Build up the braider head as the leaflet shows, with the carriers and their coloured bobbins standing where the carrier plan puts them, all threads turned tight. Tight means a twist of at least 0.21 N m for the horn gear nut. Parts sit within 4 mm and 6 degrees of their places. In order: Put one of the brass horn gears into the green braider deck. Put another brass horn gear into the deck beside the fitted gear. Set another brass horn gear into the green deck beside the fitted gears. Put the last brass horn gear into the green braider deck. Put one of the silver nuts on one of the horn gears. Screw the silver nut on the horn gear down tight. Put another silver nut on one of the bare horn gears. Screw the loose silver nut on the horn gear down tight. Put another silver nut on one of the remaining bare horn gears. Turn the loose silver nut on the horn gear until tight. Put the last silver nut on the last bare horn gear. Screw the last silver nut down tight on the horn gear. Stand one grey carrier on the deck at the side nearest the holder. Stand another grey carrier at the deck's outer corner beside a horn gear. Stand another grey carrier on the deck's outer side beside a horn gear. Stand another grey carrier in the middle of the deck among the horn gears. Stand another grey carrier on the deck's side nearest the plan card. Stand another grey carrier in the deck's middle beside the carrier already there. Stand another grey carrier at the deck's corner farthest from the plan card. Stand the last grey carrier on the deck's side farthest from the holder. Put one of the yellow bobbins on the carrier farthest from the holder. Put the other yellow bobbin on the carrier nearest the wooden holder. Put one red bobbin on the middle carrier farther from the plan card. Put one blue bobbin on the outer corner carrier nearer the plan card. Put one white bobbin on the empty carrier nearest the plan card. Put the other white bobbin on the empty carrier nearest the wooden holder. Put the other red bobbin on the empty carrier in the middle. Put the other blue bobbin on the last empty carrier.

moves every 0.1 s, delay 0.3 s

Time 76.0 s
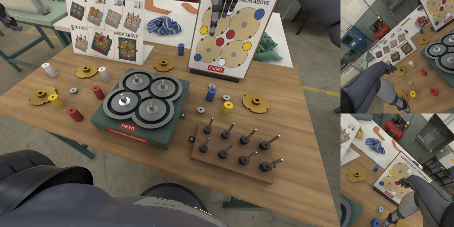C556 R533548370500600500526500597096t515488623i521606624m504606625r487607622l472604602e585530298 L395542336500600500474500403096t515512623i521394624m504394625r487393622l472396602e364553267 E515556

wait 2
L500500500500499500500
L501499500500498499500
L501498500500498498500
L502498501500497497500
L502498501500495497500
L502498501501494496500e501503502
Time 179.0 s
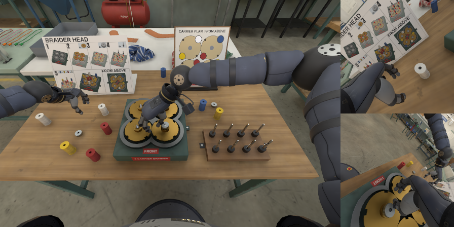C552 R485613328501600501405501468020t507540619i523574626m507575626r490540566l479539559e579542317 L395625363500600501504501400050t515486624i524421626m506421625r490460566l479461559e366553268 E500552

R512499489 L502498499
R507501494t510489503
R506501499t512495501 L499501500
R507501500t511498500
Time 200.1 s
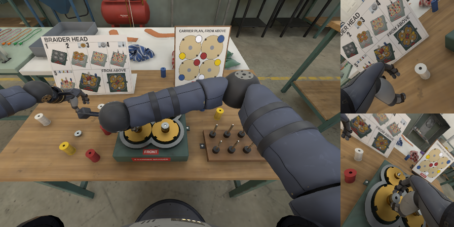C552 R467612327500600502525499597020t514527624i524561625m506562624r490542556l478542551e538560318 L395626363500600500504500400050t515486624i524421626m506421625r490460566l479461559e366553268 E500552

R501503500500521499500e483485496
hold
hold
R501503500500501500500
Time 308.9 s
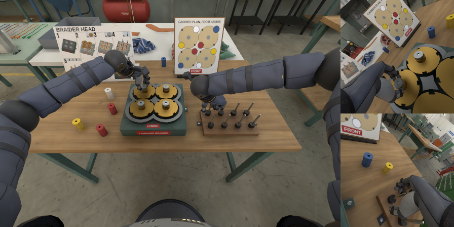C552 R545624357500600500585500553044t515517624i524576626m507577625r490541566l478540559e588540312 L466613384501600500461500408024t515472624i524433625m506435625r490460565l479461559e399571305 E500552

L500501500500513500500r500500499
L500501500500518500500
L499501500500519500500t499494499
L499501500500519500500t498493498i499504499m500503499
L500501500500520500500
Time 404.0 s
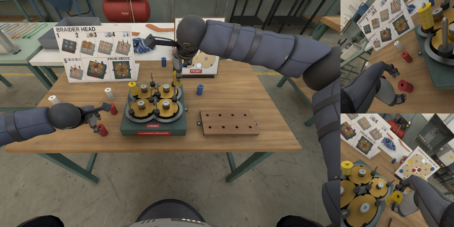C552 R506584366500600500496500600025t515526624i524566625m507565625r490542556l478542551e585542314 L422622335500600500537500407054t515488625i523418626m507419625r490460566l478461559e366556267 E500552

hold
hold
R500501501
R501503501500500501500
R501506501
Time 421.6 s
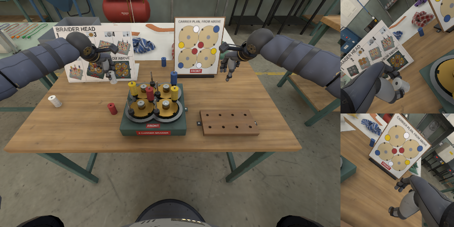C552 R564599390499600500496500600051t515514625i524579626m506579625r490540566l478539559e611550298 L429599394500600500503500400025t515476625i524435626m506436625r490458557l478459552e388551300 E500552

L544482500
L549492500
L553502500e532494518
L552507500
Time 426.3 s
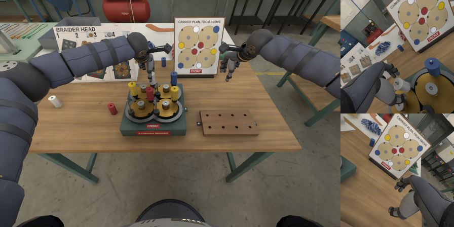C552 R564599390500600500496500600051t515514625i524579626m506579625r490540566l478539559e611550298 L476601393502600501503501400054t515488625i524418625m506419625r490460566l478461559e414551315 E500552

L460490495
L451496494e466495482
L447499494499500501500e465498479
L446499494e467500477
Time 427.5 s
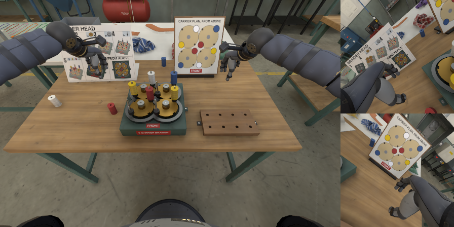C552 R564598390499600500496500600051t515514625i524579626m506579625r490540566l478539559e611550298 L419593387501600500503500400054t515488625i524418625m506419625r490460566l479461559e381548293 E500552

L449513494
L451519494
L452522494500500501500
L452524494
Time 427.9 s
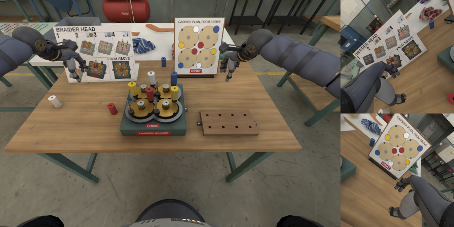C552 R564599390500600500496500600051t515514625i524579626m506579625r490540566l478539559e611550298 L393597384501600500503500400054t515488625i524418625m506419625r490460566l479461559e373550282 E500552

L452525494e496506493
L452525494e499506497
L452523494e501510500
L455525494500499501500e503510505
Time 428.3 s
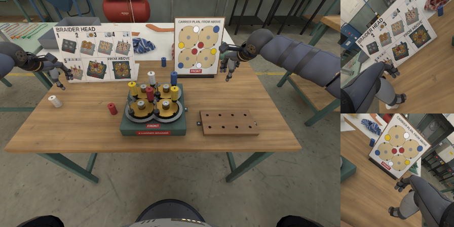C552 R564599390500600500496500600051t515514625i524579626m506579625r490540566l478539559e611550298 L375606382500600500503500400054t515488625i524418625m506419625r490460566l479461559e371553279 E500552

R500502499 L462523495
L472517497
L483513498
L492507499
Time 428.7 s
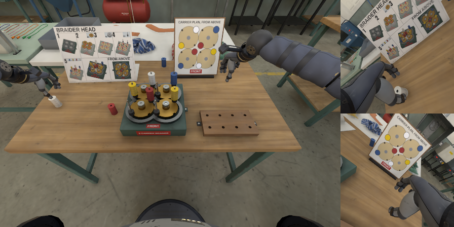C552 R564599390500600500496500600051t515514625i524579626m506579625r490540566l478539559e611550298 L354617380500600500504500400054t515488625i524418625m506419625r490460566l479461559e371557279 E500552

L498503500
hold
hold
L499503500t500496500i500504500m500504500
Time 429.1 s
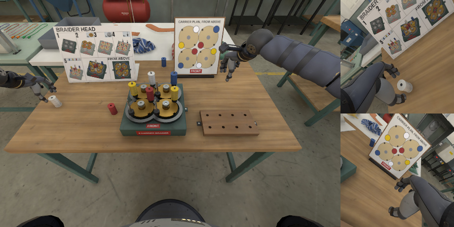C552 R564599390500600500496500600051t515514625i524579626m506579625r490540566l478539559e611550298 L348622379500600500504500400054t515488625i524418625m506419625r490460566l479461559e373561281 E500552

L498507500t500495500i500505500m500505500
L499512500i500505500m500505500
L500515500t500496500i500505500m500505500
L500514500500500499500t500496500i500505500m500505500
L500511500t500496500i500505500m500505500
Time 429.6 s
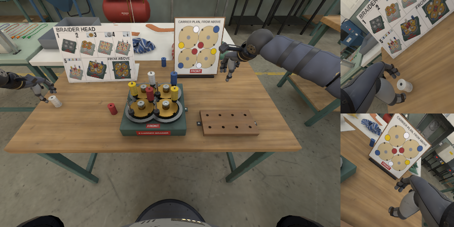C552 R564599390500600500496500600051t515514625i524579626m506579625r490540566l478539559e611550298 L347623379500600500504500400049t515485625i524421625m506422625r490460566l479461559e374561282 E500552

L500505500500500500500t500495500i500505500m500505500
Lt500495500i500505500m500505500
L500500499t500495500i500505500m500505500
Lt500495500i500505500m500505500
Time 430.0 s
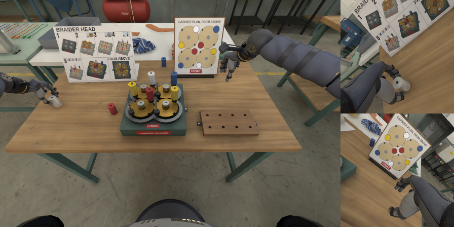C552 R564599390500600500496500600051t515514625i524579626m506579625r490540566l478539559e611550298 L347629379501600500504500400038t515480625i524427625m506428625r490460566l479461559e376565284 E500552

Lt500499500i499500500m500505500
Lt500498500i500501500m500501500
Lt501488497i499505499m500504498r500500499l500500499
Lt502479494i499510497m500508496r500500497l501500497
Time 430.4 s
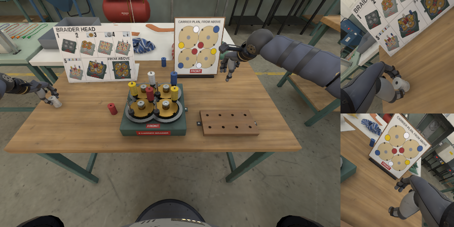C552 R564599390500600500496500600051t515514625i524579626m506579625r490540566l478539559e611550298 L347629379500600500504500400029t515476625i524432626m506433626r490460566l479461559e375565284 E500552

hold
Lt501480494i499511497m499509496r500500497
Lm499509497r500500497l501499498
L501499500l501499498
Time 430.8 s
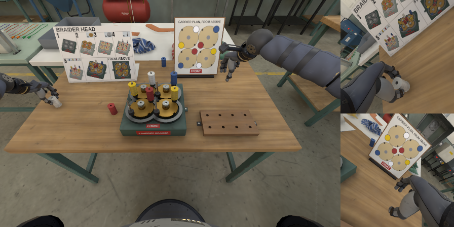C552 R564599390500600500496500600051t515514625i524579626m506579625r490540566l478539559e611550298 L347630379500600500504500400026t515474624i524433625m507434625r490460564l479461557e375565283 E500552

L502496499t502480494m500510497r500500497l500500498
L505493498t502479494i498512497m500510496r500500497l500500498
L513487495l500500498
L523482490m500511496r500499497l500499498
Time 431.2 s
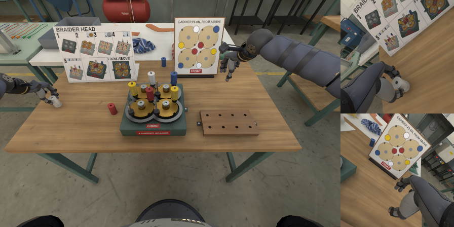C552 R564599390500600500496500600051t515514625i524579626m506579625r490540566l478539559e611550298 L347630379500600500504500400025t515474624i524433625m506434625r490460561l479460555e375565283 E500552

L533479485t503477493i498513497
L540478483t503474491i498514496m499512495l500499499
L544478482r499499499l500499499e488485477
L545479481e491487481
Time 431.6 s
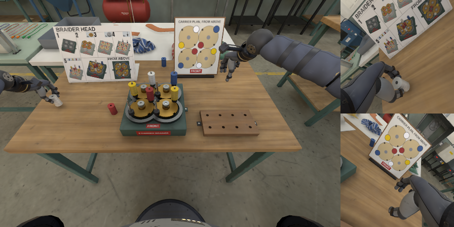C552 R564599390500600500496500600051t515514625i524579626m506579625r490540566l478539559e611550298 L353624376500600500504500400025t515474624i524433625m506435625r490460558l479460553e371561277 E500552

L545479481r500499499l500499499e493490483
L545478482
L546479482
L546479482r499498499
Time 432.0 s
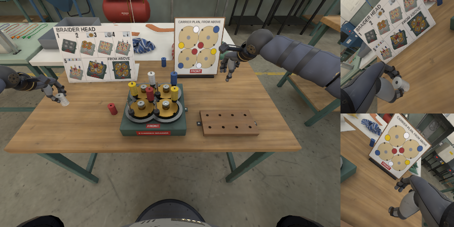C552 R564599390500600500496500600051t515514625i524579626m506579625r490540566l478539559e611550298 L371615369500600500504500400025t515473624i524433626m506435625r490459557l478459551e365555266 E500552

L545479481
L545478481
L545479482
L545479482
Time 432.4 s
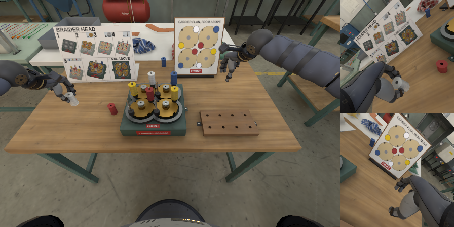C552 R564599390500600500496500600051t515514625i524579626m506579625r490540566l478539559e611550298 L391606360500600500504500400025t515473624i524433626m506435625r490458556l478458551e363552261 E500552

L545479482
Re501500500 L545479482e505492516
L545479482
L545479482
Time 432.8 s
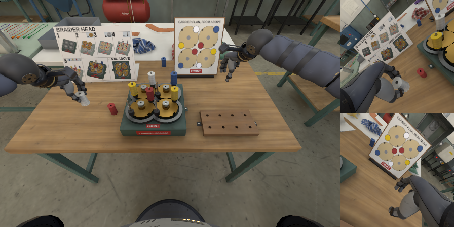C552 R564599390500600500496500600051t515514625i524579626m506579625r490540566l478539559e611550298 L411597352500600500504500400025t515473624i524433626m506435625r489457555l478458551e364551262 E500552

L546480483
L546482485
L547486491e521489537
L548492497
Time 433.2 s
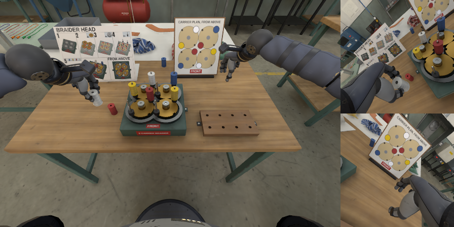C552 R564599390500600500496500600051t515514625i524579626m506579625r490540566l478539559e611551298 L431587344500600500504500400025t515473624i524433626m506435625r489457555l478458551e367548271 E500552

L550497504
L551501510
L551503512
L549504511e542494534
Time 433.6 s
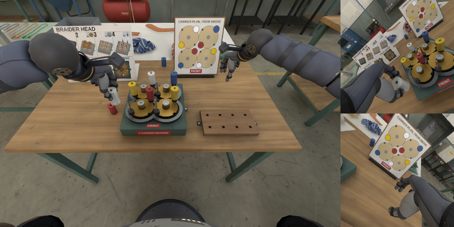C552 R564599390500600500496500600051t515514625i524579626m506579625r490540566l478539559e611550298 L452581340500600500504500400025t515473624i524433626m506435625r489457555l478458551e377544287 E500552

L542504509e537495526
L533504507
L520504504
L509503502
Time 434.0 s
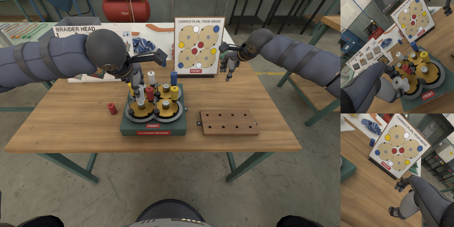C552 R564599390500600500496500600051t515514625i524579626m506579625r490540566l478539559e611550298 L476582344500600499504499400025t515473624i524433626m506435625r489457555l478458551e399541307 E500552

L503502501
Li498515495
hold
hold
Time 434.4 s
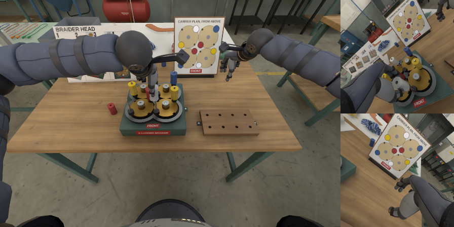C552 R564599390500600500496500600051t515514625i524579626m506579625r490540566l478539559e611550298 L484584346500600500504500400025t515473624i524433626m506435625r489457555l478458551e405542311 E500552

L499501500
L499502500501500499500
L499504500502500498500
L499506500502500498500
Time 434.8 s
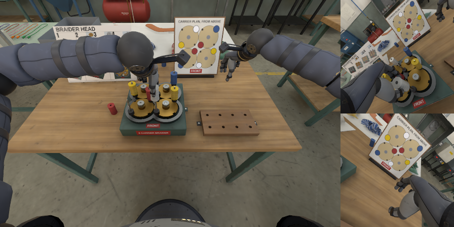C552 R564599390500600500496500600051t515514625i524579626m506579625r490540566l478539559e611550298 L484584346500600500504500400025t515474624i524433625m506435625r489457555l478458551e405542311 E500552

L499510500
L499514500500500499500
L500521499
L500526500
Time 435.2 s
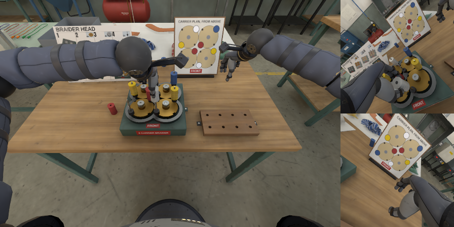C552 R564599390500600500496500600051t515514625i524579626m506579625r490540566l478539559e611550298 L484586347502600502504502400025t515474624i524433625m506435625r489457555l478458551e403544310 E500552

L500528500
L500526500e501511500
L500518499
L500509499
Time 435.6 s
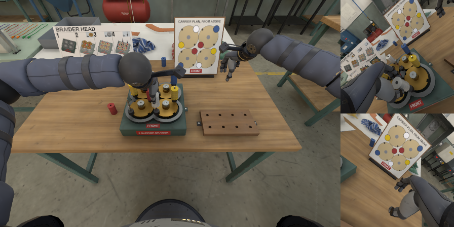C552 R564599390500600500496500600051t515514625i524579626m506579625r490540566l478539559e611550298 L484595347503600502504501400025t515474624i524433625m506435625r489457555l478458551e403549310 E500552

L500503500
L500501500
hold
hold
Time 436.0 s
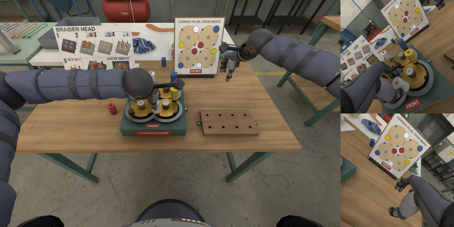C552 R564599390500600500496500600051t515514625i524579626m506579625r490540566l478539559e611550298 L484603347503600502504502400025t515474624i524433625m506435625r489457555l478458551e403553310 E500552

Lt501487497i499508498m500506498
Lt500499500i500500501m500501500
Lt500501500i500498500m500498500
Lt500502500i500497500m500497500
Lt500503499i500496499m500496499
Lt500507500i500492500m500492500r500501502l500501501
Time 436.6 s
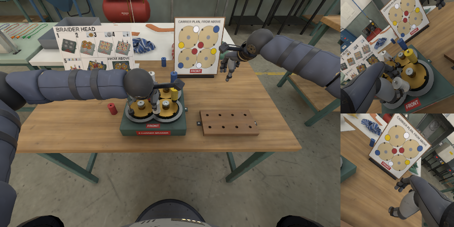C552 R564599390500600500496500600051t515514625i524579626m506579625r490540566l478539559e611550298 L484603347503600502504502400026t515475625i524433626m506435625r489457555l478458551e403553310 E500552

Lt500512500i500489500m500487500r501504504l501503503
Lr500501505l500501504
Lt500506500i499495500r500501503l501501503
Lr500500506l501501506
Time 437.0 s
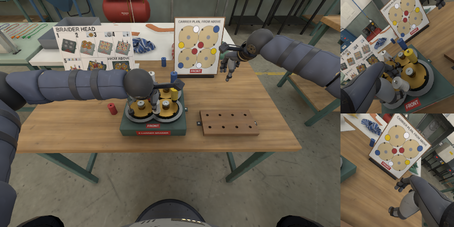C552 R564599390500600500496500600051t515514625i524579626m506579625r490540566l478539559e611550298 L484603347503600502504502400035t515478624i524428625m506430625r489457556l478458551e403553310 E500552

hold
Lm501500500r500501505
Lr500500502
hold
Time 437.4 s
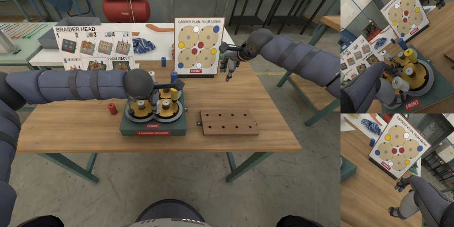C552 R564599390500600500496500600051t515514625i524579626m506579625r490540566l478539559e611550298 L484603347503600502504502400054t515488624i524419626m506419625r490459561l478461555e403553310 E500552

L500499500
L500497500
L499492500
L499486500
L494480502
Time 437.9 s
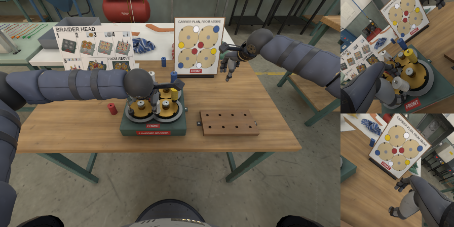C552 R564599390500600500496500600051t515514625i524579626m506579625r490540566l478539559e611550298 L484603347503600502504502400054t514488624i523419626m507419625r490460566l479461559e403553310 E500552

L486477504
L475477508
L465480511e473487481
L457484513499500501500
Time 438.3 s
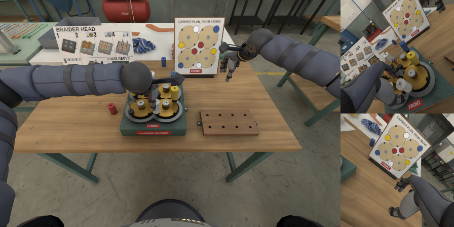C552 R564599390499600500496500600051t515514625i524579626m506579625r490540566l478539559e611550298 L483597347503600502504502400054t515488624i523419626m507419625r490460566l479461559e401550309 E500552

L454487514
L455493515
L456503515
L459514513500500501500
